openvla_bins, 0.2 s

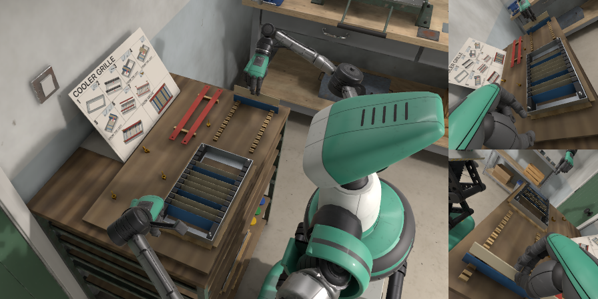R 124 -221 1500, -6 74 67, -40 60 -69, 0, tips 15 41 123, 23 53 125, 6 53 125, -10 41 58, -21 40 53. L -166 192 998, 1 62 79, -8 79 -61, 12, tips 15 -28 124, 15 -66 126, 7 -44 74, -10 -40 66, -21 -39 60. Base. Camera 1080, 1 -66 -75

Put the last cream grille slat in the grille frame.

114 146 104 112 124 131 1 128 128 128 128 127 128 128 128 128 127 129 128 128 129 127 128 128 128 128 128 128 33 128 128 128 128 128 128 128 128 128 128 128 128 128 128 128 128 128 128
